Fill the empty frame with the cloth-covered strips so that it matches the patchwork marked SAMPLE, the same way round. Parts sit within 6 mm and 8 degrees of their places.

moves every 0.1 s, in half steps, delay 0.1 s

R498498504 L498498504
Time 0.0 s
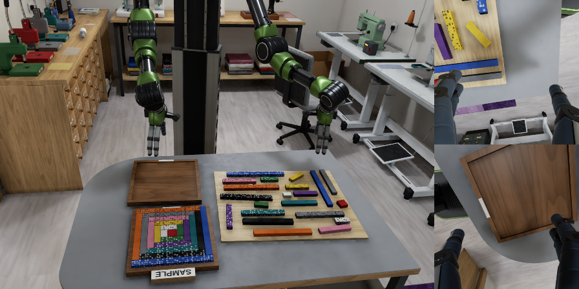C531 R453670529500600500487500401126t500425646i512574647m488574647e433587592 L608670544500600500512500599126t500575645i512426647m488426647e559597598

R498496501 L500496500
R500492497497500500500 L503492498497500500500
R502484486493500498500 L508484491495500496500
R506476475490500497500 L514478485492502496500
R509468466488502497500 L519472478491502494500
R511464462486502498500 L521468474491502494500
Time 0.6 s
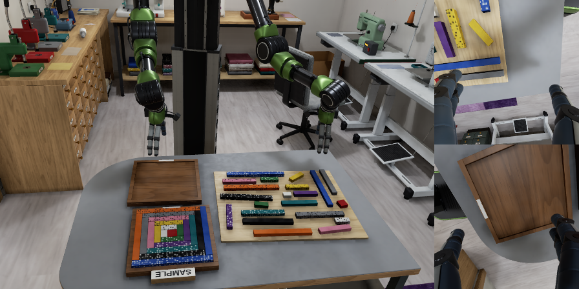C531 R454668527500600498487498401126t500425646i512574647m488574647e433586592 L609668543501600498513502599126t500575645i512426647m488426647e559597598

R511466464488502497500 L519470476494502495500
R508472474490500497500 L514476482495502496500
R504482485
L503490498
L500494500499500498500
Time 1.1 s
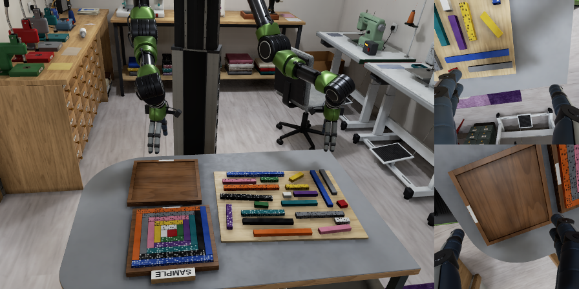C531 R456663520502600491487491401126t500425646i512574647m488574647e433584590 L613664538504600494514506599126t500575645i512426647m488426647e561595596

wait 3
L498498504
hold
R496496505
R496494508
hold
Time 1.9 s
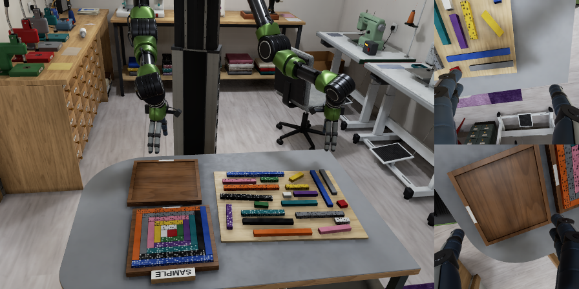C531 R456662519502599490487491401126t500425646i512574647m488574647e433584590 L613663538504600493514506599126t500575645i512426647m488426647e561595596

hold
R498498504
hold
hold
hold
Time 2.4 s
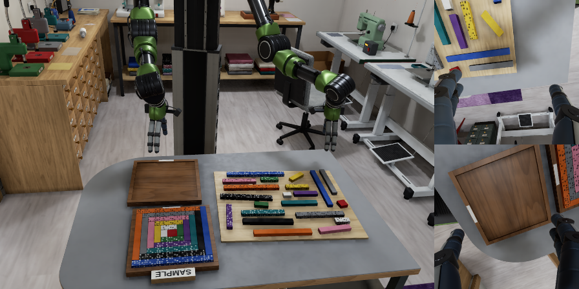C531 R456662520502599490487491401126t500425646i512574647m488574647e433585591 L613663538504600493514506599126t500575645i512426647m488426647e561595596

R498506504e500504497 L497504502e502504496
R498518504e500518497 L497518502e502518496
R498538504e500536497 L497536502e502536496
R498554504e501546494 L497554502e502548496
R497568502e501548492 L498568501e504552495
R497568502e501550492 L500568503e504554495
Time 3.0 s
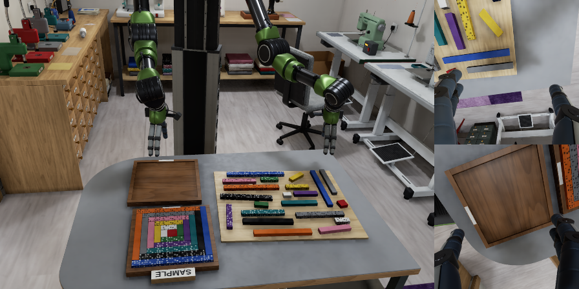C531 R456667520502599490487490401126t500425646i512574647m488574647e433590591 L613668538504600493514506599126t500575645i512426647m488426647e561600596

R497564502e502552493 L500564503e502556496
R498560504e501554494 L498560504e502558496
R498558504e502556496 L498558504e500558497
R498556504e500556497 L498556504e500558497
R498550504e502560499 L497548502e500558497
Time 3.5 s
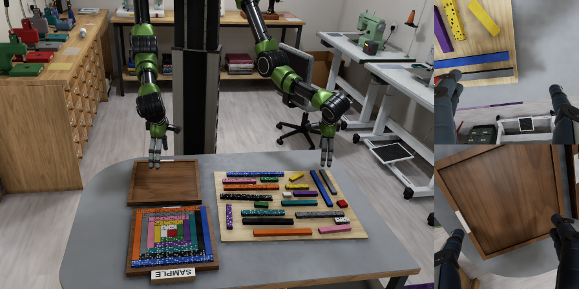C531 R456680520502599490487491401126t500425646i512574647m488574647e433601590 L613682538504600493514506599126t500575645i512426647m488426647e561612596

R500536503e500548500 L497534502e500544497
Re502524499
hold
R498500504
hold
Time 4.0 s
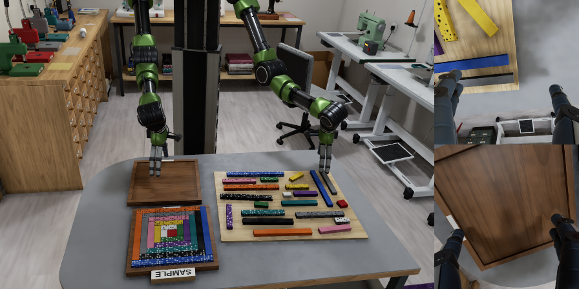C531 R456687520502599490487491401126t500425646i512574647m488574647e433611591 L613689538504600493514506599126t500575645i512426647m488426647e560621596

L500498503
hold
L498498501
R494498502500502500500 L494494495499502498500
R487496500499504498500 L489490486498506497500
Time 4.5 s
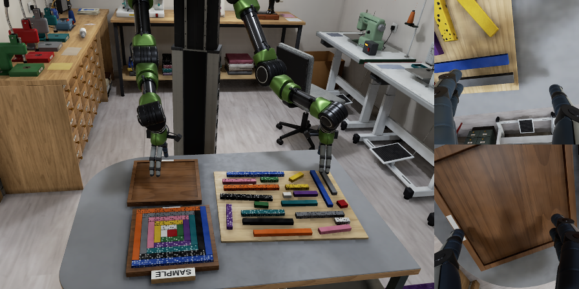C531 R456687520502599490487491401126t500425646i512574647m488574647e433610591 L613689538504600493514506599126t500575645i512426647m488426647e561620596

R479492496500506497500 L476482465496512495500
R470490490502508496500 L462474446496518495500
R465486487504510495500 L438466421496526491500
R461486485505512494500 L415464404494532489500
R466482485505510494500 L382464391493538488500
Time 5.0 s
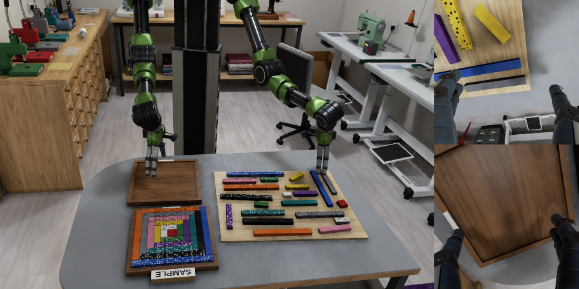C531 R452686518503600491483492402126t500425646i512574647m488574647e431609589 L609685530506599491523507597126t500575645i512426647m488426647e558620593

R473480488502508493500 L357466387492542486500
R483482490498506494500 L332476397490542487500
R490482493496504495500 L317486410490540490500
R490486490493504498500 L305498432491538494500
R482488486490504500500 L303508451493536498500
